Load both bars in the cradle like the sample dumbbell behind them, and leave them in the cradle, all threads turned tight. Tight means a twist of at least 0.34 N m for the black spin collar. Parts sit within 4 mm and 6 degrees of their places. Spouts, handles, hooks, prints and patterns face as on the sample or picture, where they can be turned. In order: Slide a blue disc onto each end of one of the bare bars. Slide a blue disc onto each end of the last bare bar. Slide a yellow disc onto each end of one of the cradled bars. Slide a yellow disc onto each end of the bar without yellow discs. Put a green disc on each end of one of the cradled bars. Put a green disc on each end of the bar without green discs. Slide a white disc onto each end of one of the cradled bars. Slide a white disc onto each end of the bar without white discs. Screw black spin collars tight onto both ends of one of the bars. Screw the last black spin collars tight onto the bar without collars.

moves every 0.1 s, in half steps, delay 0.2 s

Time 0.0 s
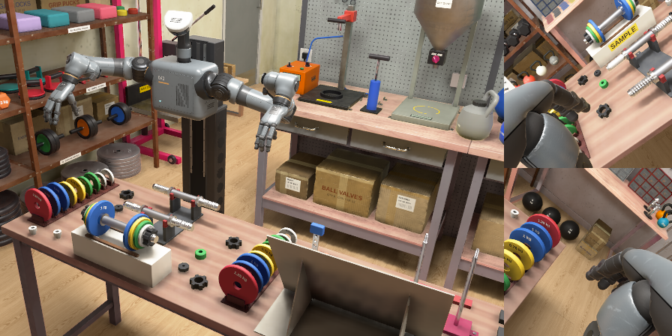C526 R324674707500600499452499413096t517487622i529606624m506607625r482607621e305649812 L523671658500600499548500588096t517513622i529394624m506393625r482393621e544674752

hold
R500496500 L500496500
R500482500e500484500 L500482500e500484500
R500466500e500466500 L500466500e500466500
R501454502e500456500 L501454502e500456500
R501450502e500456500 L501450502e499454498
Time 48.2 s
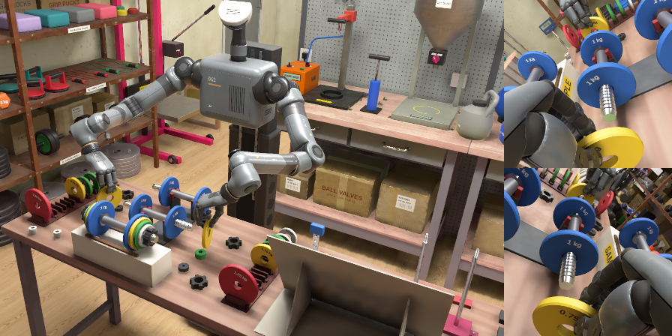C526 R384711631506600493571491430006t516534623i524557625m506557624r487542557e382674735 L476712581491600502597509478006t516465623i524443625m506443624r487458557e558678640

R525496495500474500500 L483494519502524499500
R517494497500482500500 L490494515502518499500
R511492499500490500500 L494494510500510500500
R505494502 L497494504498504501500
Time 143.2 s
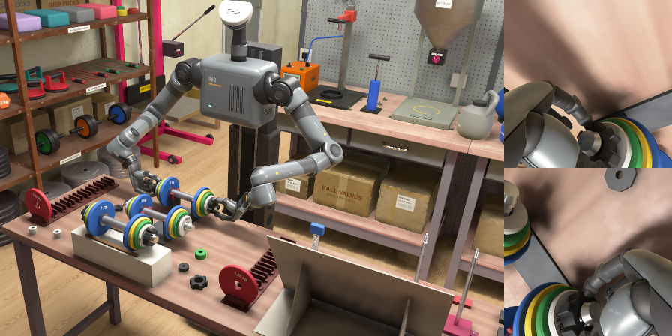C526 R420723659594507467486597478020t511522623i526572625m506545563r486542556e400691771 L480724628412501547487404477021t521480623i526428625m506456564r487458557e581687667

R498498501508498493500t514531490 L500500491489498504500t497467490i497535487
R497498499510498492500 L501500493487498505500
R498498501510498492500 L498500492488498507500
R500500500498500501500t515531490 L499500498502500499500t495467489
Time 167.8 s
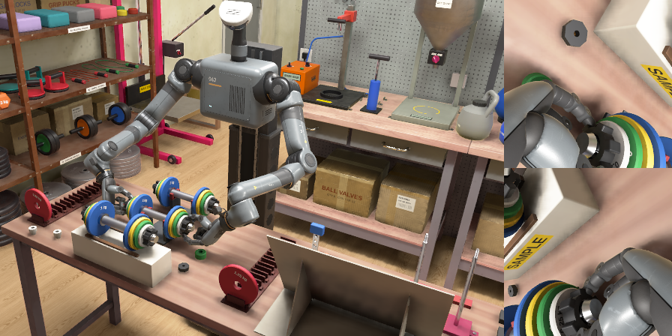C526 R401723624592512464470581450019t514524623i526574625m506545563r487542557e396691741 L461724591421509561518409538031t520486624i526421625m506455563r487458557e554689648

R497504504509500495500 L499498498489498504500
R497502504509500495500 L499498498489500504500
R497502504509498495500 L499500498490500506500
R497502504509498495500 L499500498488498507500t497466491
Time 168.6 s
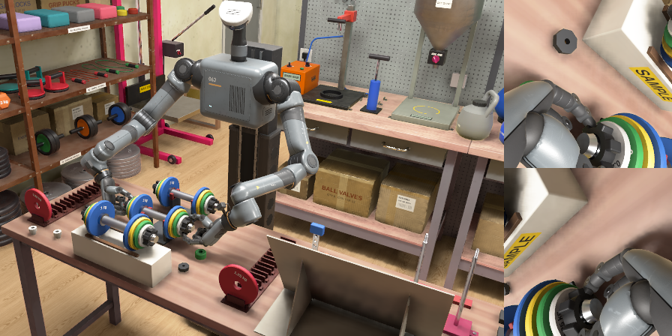C526 R401722624593510465476589462019t511525623i526574625m506545563r486543556e394689737 L461725591420511559525416549032t521487624i526422625m506455563r486457557e556691651

hold
R498500501
hold
Rt513533488
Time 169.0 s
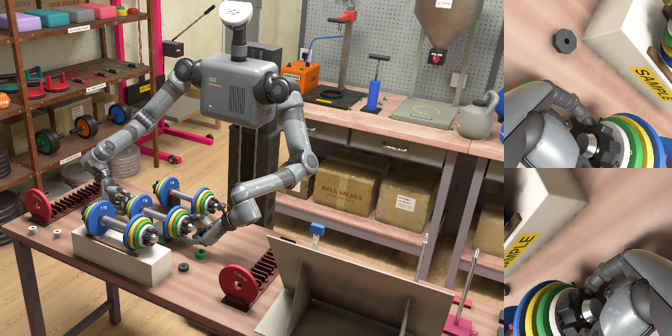C526 R401722624593510465475589461019t512525623i526575625m506545563r486543556e394689738 L461724591420511560524416548032t519487624i526422625m506455563r486457557e556691651

R498500501505498497500
R498500501512498493500
R498500501519500489500 Lt496466491i497534489
R498500501523500487500t515533488
R498500501523498487500
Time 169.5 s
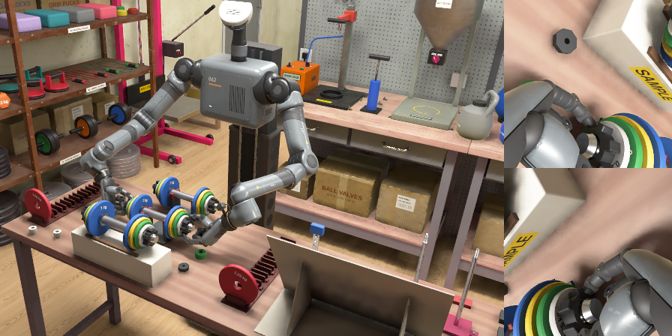C526 R401722624593510465477591465019t511525623i526574625m506545563r486543556e394689736 L461725591420511560524416548032t519487624i526422625m506455563r486457557e556691651

R500500500500500500500 L500500500500500500500
hold
Rt517533488
hold
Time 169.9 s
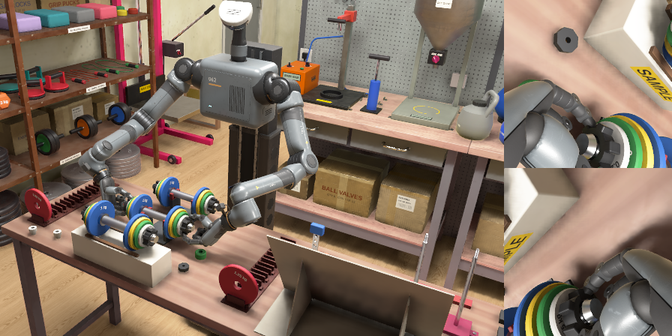C526 R401722624593509464479592469019t512525623i526574625m506545563r486543556e394688735 L460724591421511560523414546032t518487623i526422625m506455563r486457557e556690651

hold
Rt513530489i497472491 L498500501t498469493i498531491
Rt507514497i498487497 Lt498486498i499514498
R502500499t500499500i500500501 L497500502t500501500i500499500
Ri500501500 Lt500501500
Rt501498500i500501500 Lt499501500i500498500
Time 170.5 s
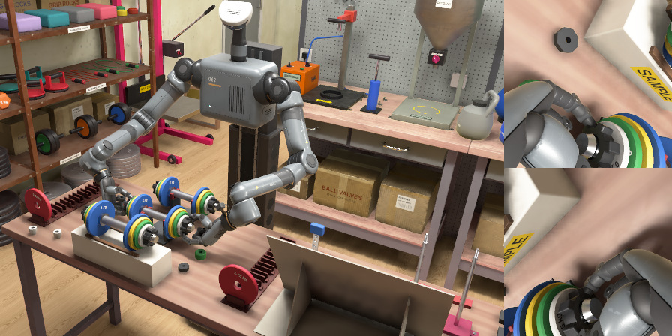C526 R401722624593509464479593468019t511524623i526575625m506545563r486543556e394688735 L460724591421511560523415547033t518488623i526421625m506455563r486457557e556690651

Rt502498500i500502500
Rt502496500i501504500 L501500502t498497500i500501500m500501511r500502510
R499498503t504489500i501508500m500499505r500498505 L503500501t499492500i499507500r500502509
R490498506500500500500t506488500i501509500m500498507r500499505 L510500494t500486499i499513498m500500505r500501504
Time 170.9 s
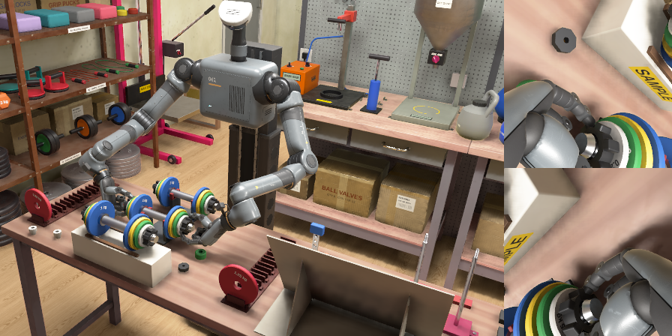C526 R401722624593509465480593470023t511521623i526577625m506545563r486543556e394688735 L460724591420511560524415548036t518490623i527419625m506455564r486457557e556691651

R477498513t505493501i501508500m500498507r500500506 L524496486t501482498i499518497m500500497r500500497
R460488522t502500501i500502500m500500506r500499506 L544486476t502485498i499515497m500500497r500500497
R448474529i500497500m500501505 L565474464t502488499i499513498m500500497r500500497
R448458534t500502500i500494500r500499503 L584458458t500492499i499513498m500500497r500500497
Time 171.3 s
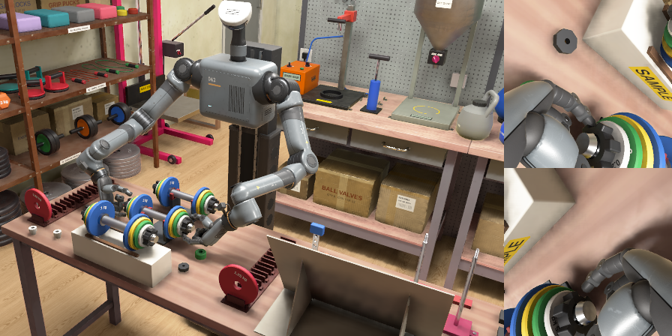C526 R397722626593509465480593470038t517511623i527586625m506543571r487542562e393688736 L461724591421511560525416548031t517486624i527419625m506456570r487459562e556690651

R452446538i499494500 L580448471t499508501i501494501m500500506r500500505
R450438546r500500501 L569440484t498511501i501489502m500500506
R446434555 L562434493m500500506r500500506
R454438553 L560436496
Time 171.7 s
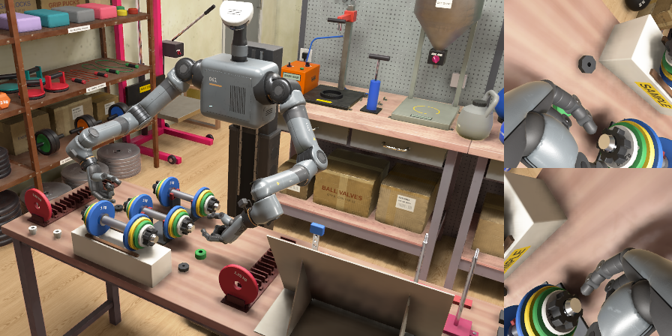C526 R387712633593509465479593470033t517513624i527580625m506544575r487540566e388684740 L479715584420511559524416548022t517480623i526427624m506457571r487460563e563686650

R464444545 L555446497
R476458531 L541462496
R485476518 L526478497
R490492508 L511490499
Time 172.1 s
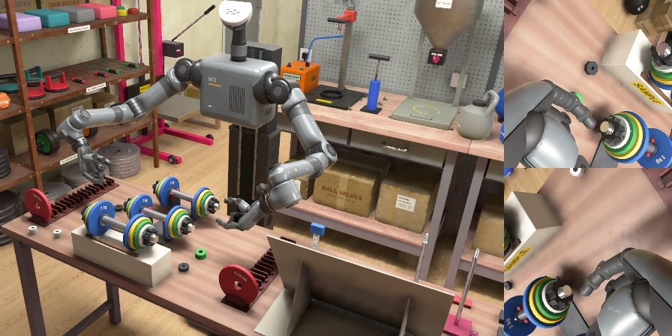C526 R377699644593509465479593469032t517513624i527579625m506544575r487540567e384679748 L491702583420511559524416548031t517487624i526421625m506457575r487460567e572682651

R498498501 L503496498
hold
hold
hold
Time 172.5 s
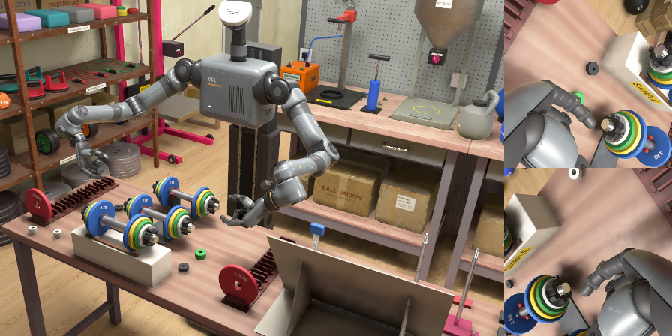C526 R376697646593509465480593470032t517513624i527579625m506544575r487540567e383678750 L493700583420511559524416548031t517487624i526421625m506457575r487460567e574681651

hold
hold
hold
hold
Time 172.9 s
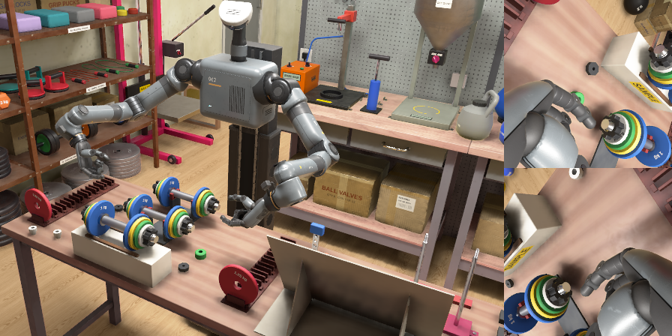C526 R376697645593509465480593469032t517513624i527579625m506544575r487540567e383678750 L493700583420511560524416548031t517487624i526421625m506457575r487460567e574681651

hold
hold
hold
hold
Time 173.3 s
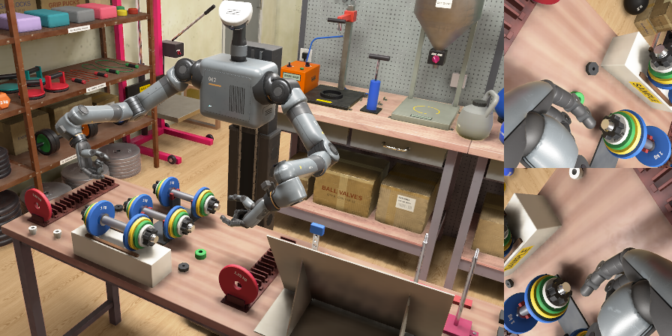C526 R376697645593509465480593469032t517513624i527579625m506544575r487540567e383678750 L493700583420511560524416548031t517487624i526421625m506457575r487460567e574681651

done
